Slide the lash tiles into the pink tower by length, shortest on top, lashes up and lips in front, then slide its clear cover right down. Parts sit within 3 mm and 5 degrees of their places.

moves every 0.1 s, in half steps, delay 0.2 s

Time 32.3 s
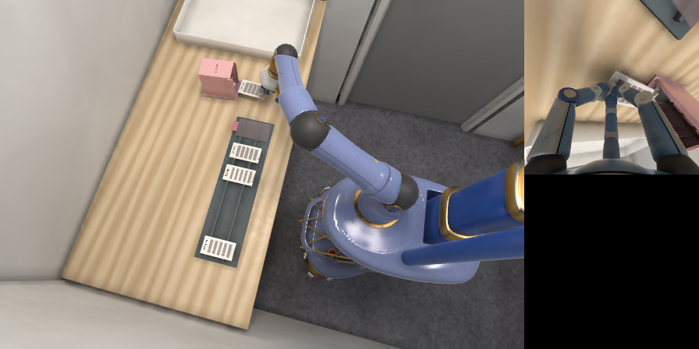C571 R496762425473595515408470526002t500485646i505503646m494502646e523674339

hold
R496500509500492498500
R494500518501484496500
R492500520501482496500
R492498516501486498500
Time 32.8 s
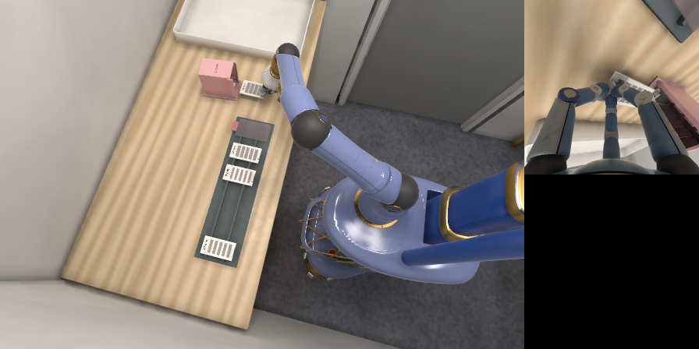C571 R496762427474596513406472520002t500486646i505503646m494503646e523675341

R488498511500492500500
R483498506
R480498503
R478500503
R479500505
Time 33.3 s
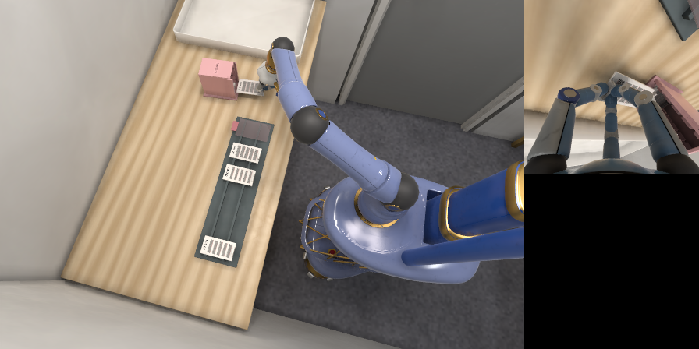C571 R492762429474596511405473513002t500486646i505503646m494503646e523678345

R479500505
R484498504
hold
hold
hold
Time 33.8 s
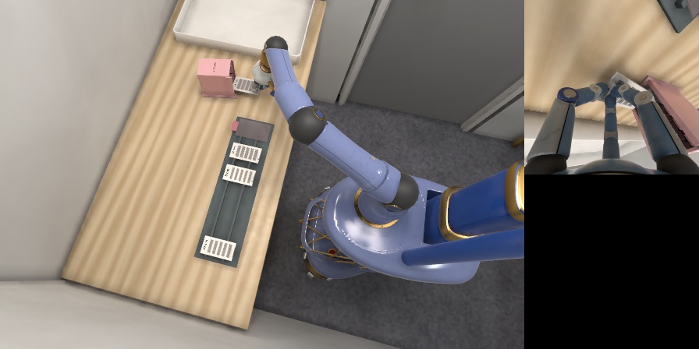C571 R488762430475596511405473513002t500485646i504503646m494502646e522680346

R512500497
R522500499
R523500503499496502500
R518500508497490505500
R514500515496482509500
R513500520493478512500
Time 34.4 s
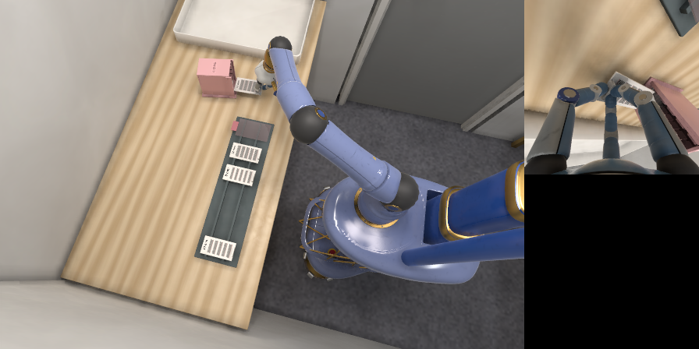C571 R492762430473596510405472511002t500485646i505503646m494502646e524678347

R511500520493480512500
R508500515494484510500
R504500507
hold
hold
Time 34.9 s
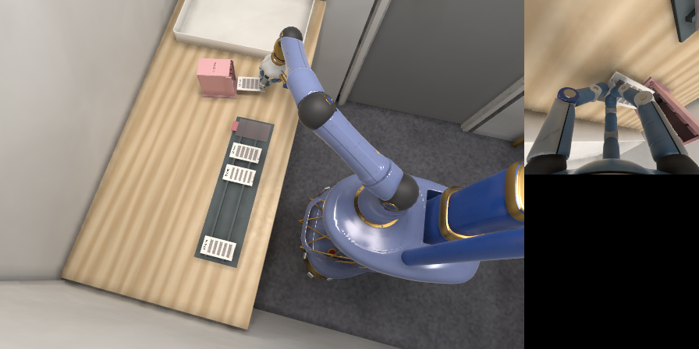C571 R495762434463593500407463497002t500485646i505503646m494502646e530680357

R490496500501502496500
R480496501503504493500
R475498500503504495500
R477498499501502498500
R480500501
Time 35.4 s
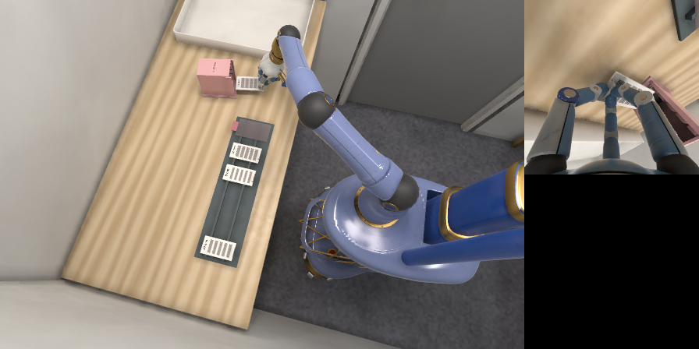C571 R492762434466594501406466499002t500485646i505503646m494502646e528682356

R480500503
hold
hold
hold
R478498503
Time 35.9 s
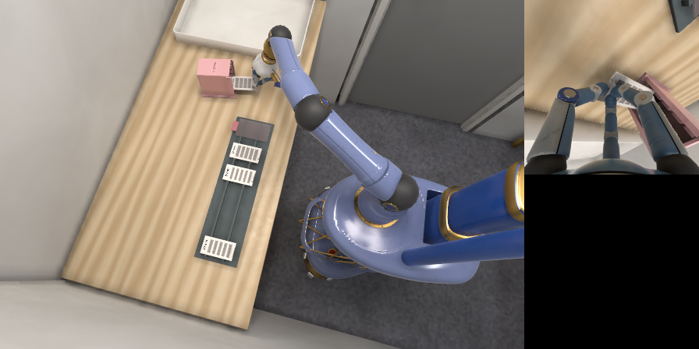C571 R487762435467594502406467499002t500485646i505503646m494502646e527683356

R458498504
R454500505
R456498504
R456498504
R458500504t500510496i487493492m513493492
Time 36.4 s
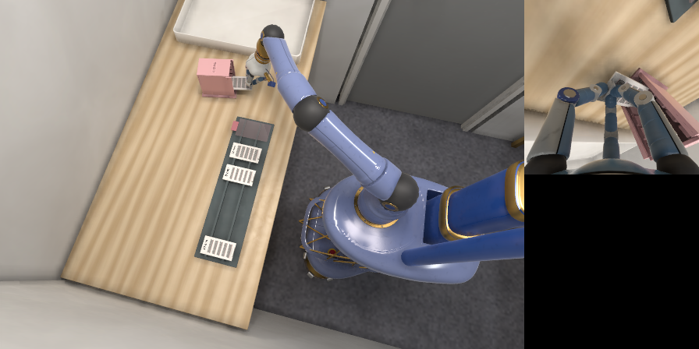C571 R479762435467595501405467499002t500485646i505502646m494502646e526689359

R474500502t500503499i496498498m505498498
Rt500499500i501500500m499500500
Ri501501500m499501500
Rt500499499i501501499m499501499
R500498500t500498499i502501499m498501499
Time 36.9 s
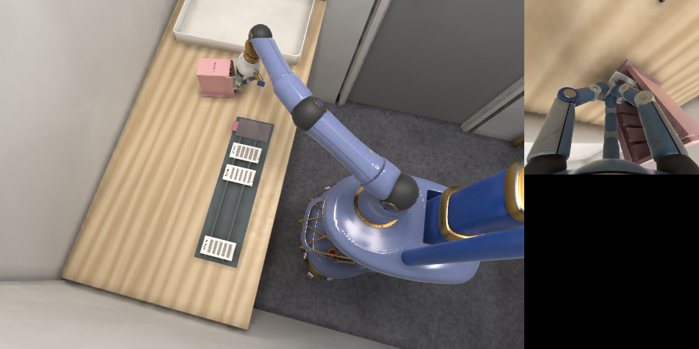C571 R472762436467594501406467499005t500483647i506503647m493503647e526693361

Rt500495500i505503500m495503500
Ri509505500m493505500
Rt500498501i507504501m494504501
Rt500501500
R502498500500500502500t500503500m498502501
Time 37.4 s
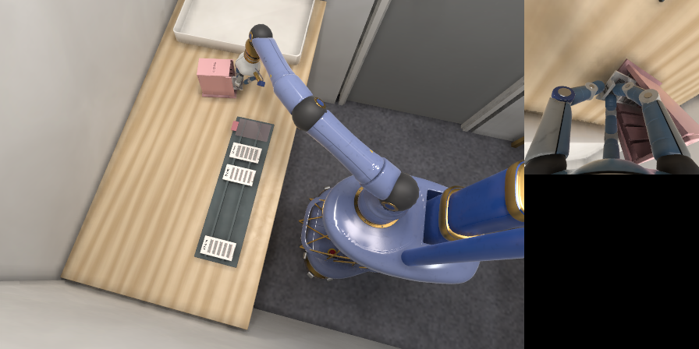C571 R472762436467594501406467499017t500478646i512507646m487507646e526692361

R504488501501502512500t500503500m499501500
R511478502502504524500i498499500m503499500
R527484500501504529500t500505500i496497500m505498500
R538498495499504529500t500505500i496497500
R538512495499504529500t500505500i495497500m505497500
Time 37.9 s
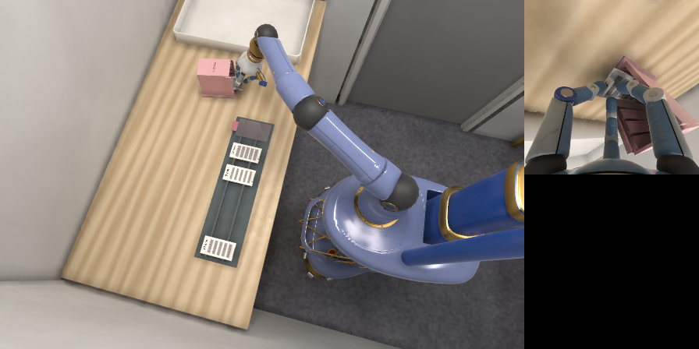C571 R474758436456590503410456500018t500482647i514508647m486508647e528684358

R532522495498504527500t500505500i495498500m505497500
R516524496498504527500t500505500i495498500m505497500
R500520500500504525500t500505500i495497500m505497500
R486510501499502515500t500505500i496497500m504497500
R476502502t500505500
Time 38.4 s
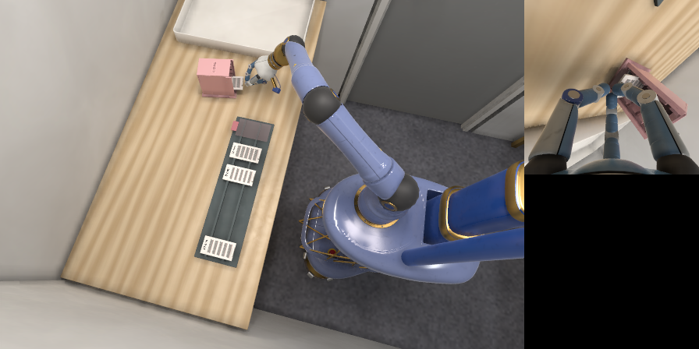C571 R480762436433574505426433505002t500490647i507505647m493504647e533679360

R467500502t500504498i494497496m507496496
R462500503t500505497i492496496m508496496
R460500503t500505497m507496496
R462498503m507496496
R472498503
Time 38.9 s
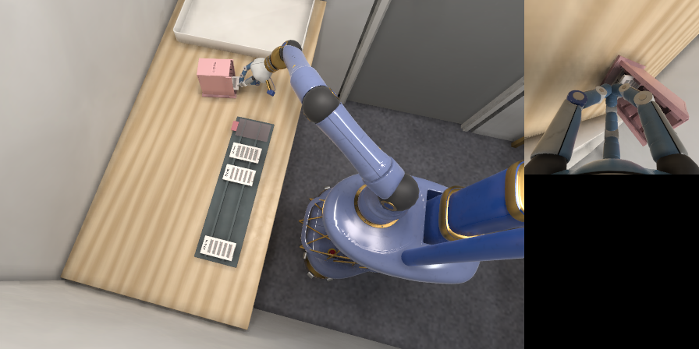C571 R472763436431572505428430505000t500492647i506503648m494503648e532683361

R482498502i493496496
hold
hold
R498500500500500502500
hold
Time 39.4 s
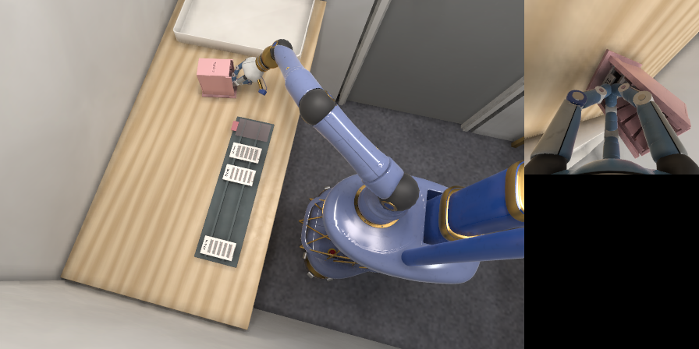C571 R467763437431572505428431505000t500492647i506503648m494503648e531685361

Ri494497496
R504500499m506497496
R525494494
R548486486500502500500i494497497
R551474463499502496500t500500499i498500498m502500498
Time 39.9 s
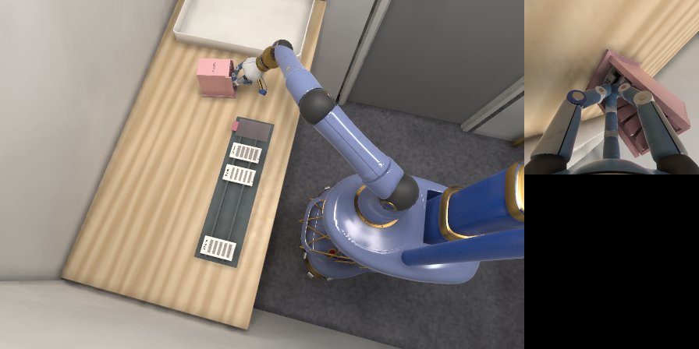C571 R468763436430571505429430505000t500492647i506503647m494503648e531683361

R544470436499500494500t500492499i507504499m493504499
R535476416499502494500t500487499i512507499m488507499
R529486405499506494500t500488500i512507500e504434423
R525494399499508494500
R523498398497508495500t500498500i503502500
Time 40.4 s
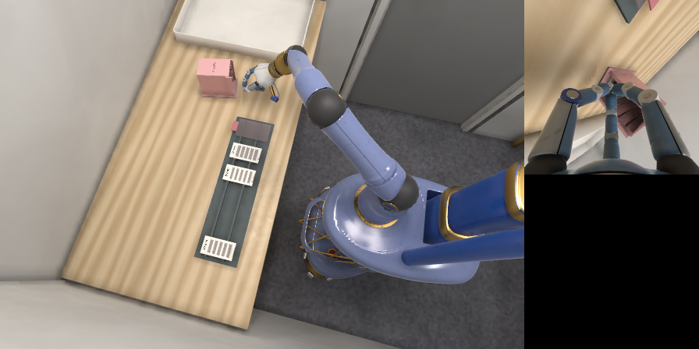C571 R480756422432573507427432507016t500483646i513508646m486507646e534665346

R523498400497508495500
R523498400499508494500
R525500397499508494500
R525500397497508497500
R523498400497508497500e550458441
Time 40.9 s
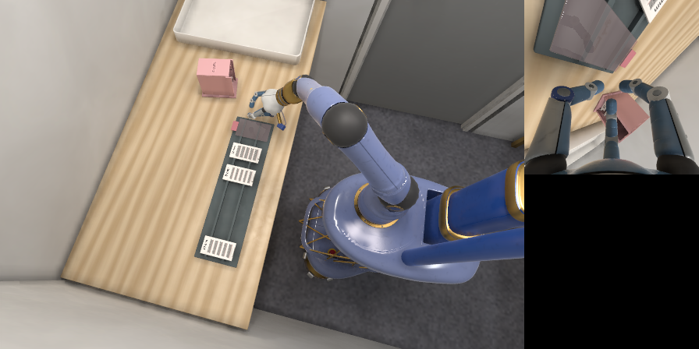C571 R486755395436575513426434514026t500479646i518511646m481510646e542650327

R521498400499508494500e553464444
R514506404499508494500e549472453
R508512414497506495500e534482463
R498516433
R492516450499500496500
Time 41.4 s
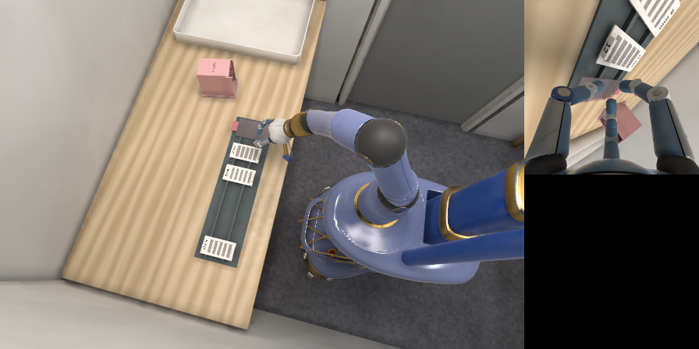C571 R492756369439578518425437521026t500479646i518511646m481510646e555641314

R494510475
R498502492
R500500500
hold
hold
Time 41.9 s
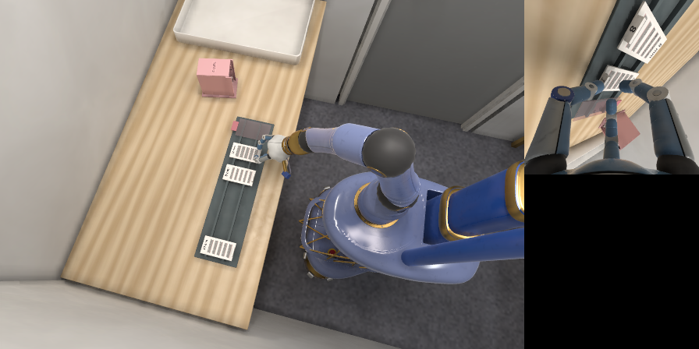C571 R491758360441579517424439522026t500479646i518511646m481510646e555641311

R500500500
R495508503
R488520511500498500500
R489528513
R494528508
R499522502t500504500i496498500m504498500
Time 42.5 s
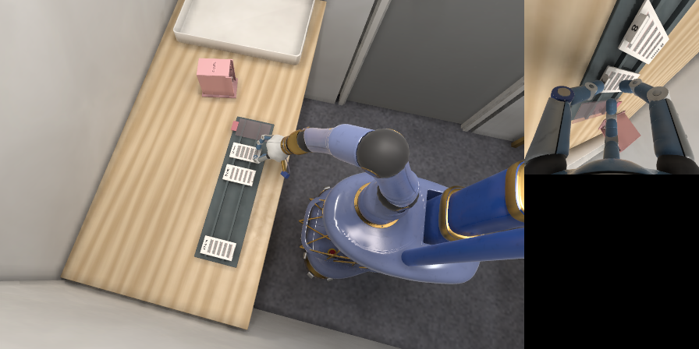C571 R489761361441579517424439521026t500479646i518511646m481510646e548645311

R500514500
Rt500504500i496498500m504498500
Rt500504500i496498500m504498500
Rt500504500i496498500m504498500
Rt500502500i496497500m504498500
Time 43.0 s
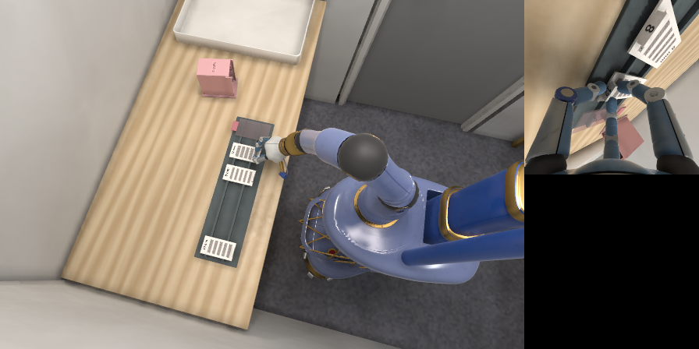C571 R489766362441579517424439521018t500483646i515509646m485508646e544647311

Rt500499500i496497500m505497500
Ri495497500m505497500
Ri495497500m505497500
Ri495496499m506496499
R500488500i494496499m506496499
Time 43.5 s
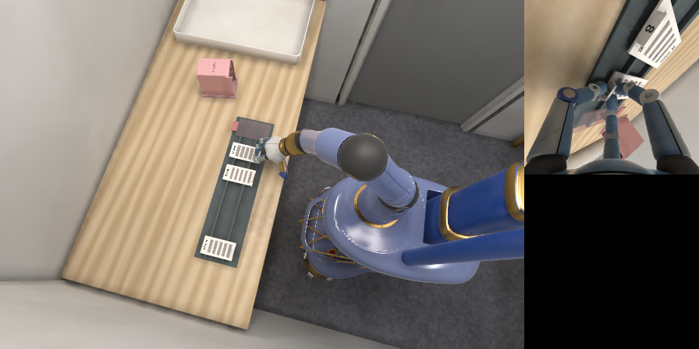C571 R489766362441579517424439521011t500483647i510506647m490506647e544647311

R500470502t500506497i493495495m507495495
R500458502t500507497i493496495m507496495
R500458500t500508497i492496495m508496495
R500470500m507496496
R500486500i493496496
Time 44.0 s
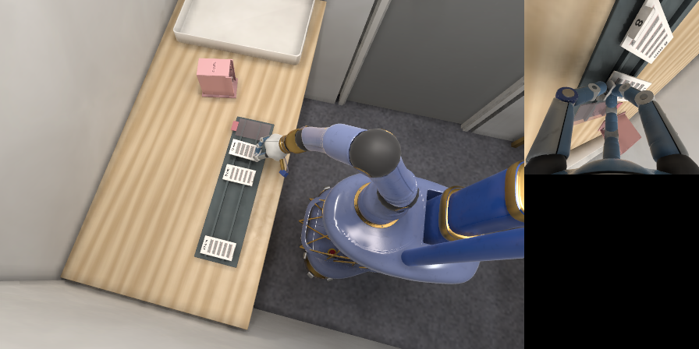C571 R489759362441579517424439521004t500483646i506503646m494503646e554642312

hold
hold
hold
R504500526
R507500556
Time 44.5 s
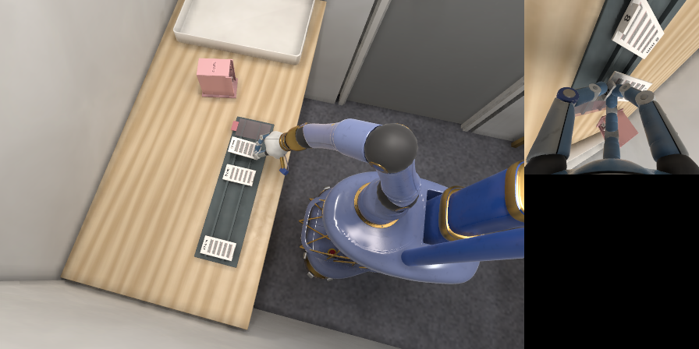C571 R489756362441579517424439521004t500484646i506504646m494504647e556641313

R510498578e470516528
R513498587e465520533
R514498593e462524540
R513498598
R513498598501496498500
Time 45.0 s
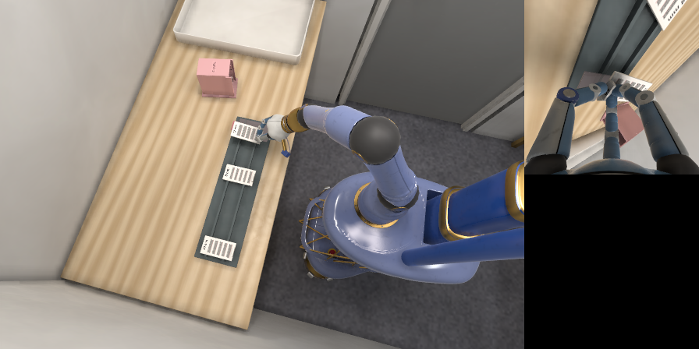C571 R492756383441579516424439521004t500484646i506504646m494504647e548645321

R513498598501490494500
R513496600502486489500
R513496600503484487500
R513498596503484487500
R510498592501486487500
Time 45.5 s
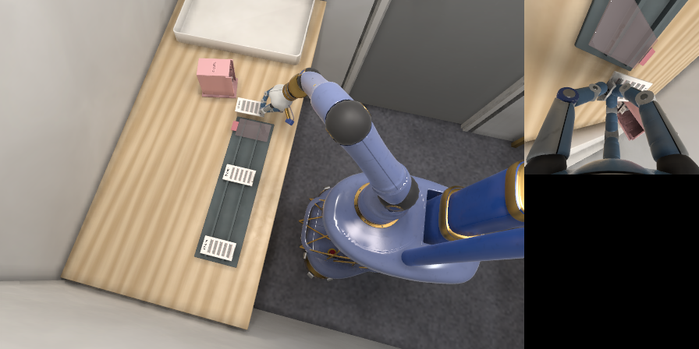C571 R495756409446584511417445512004t500484646i506504646m494504647e539656337

R504496585502490491500
R497496575501494498500
R494496563
R495496548
R496496526502502501500
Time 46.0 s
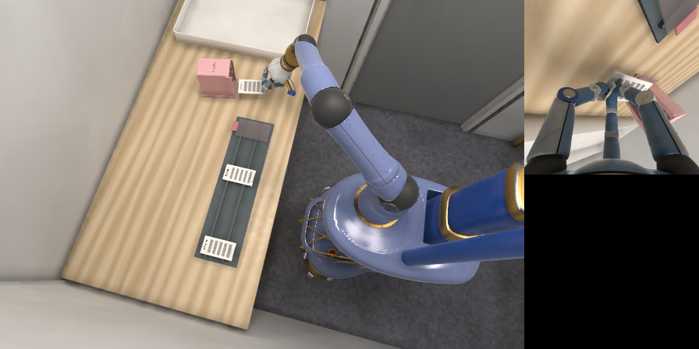C571 R496756431452587506413451505004t500484646i506504646m494504647e535668352

R498498509
R500500500
hold
hold
hold
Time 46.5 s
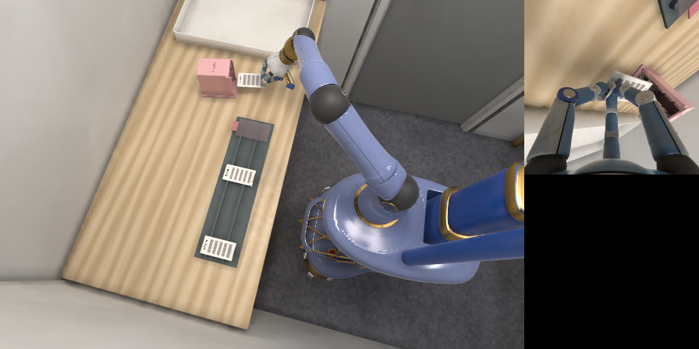C571 R496756434451587507413451505004t500484646i506504646m494504647e535670354

R500498500
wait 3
R486500503500500498500
R473500506499500496500
R470500505
R476498504
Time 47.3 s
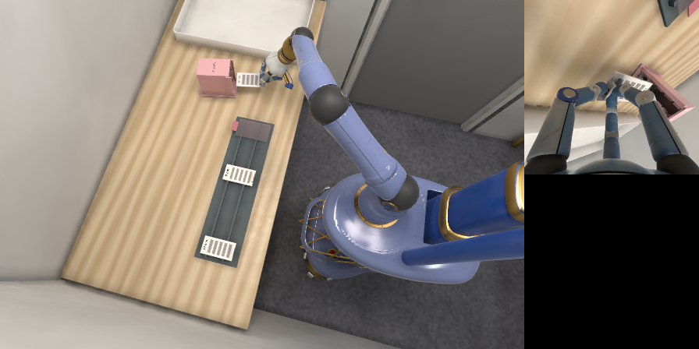C571 R493756435453588506412452505004t500484646i506504646m494504647e534672355

R478498503
R478500501
hold
hold
R500498502
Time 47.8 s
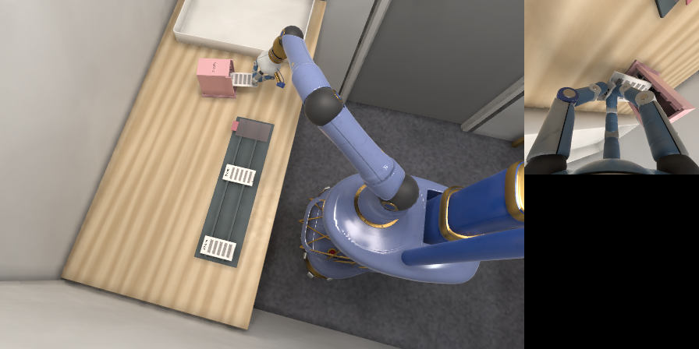C571 R487756435453588506412452505004t500484646i506504646m494504647e532674355

hold
R500500500
hold
hold
R482498502
R464498503
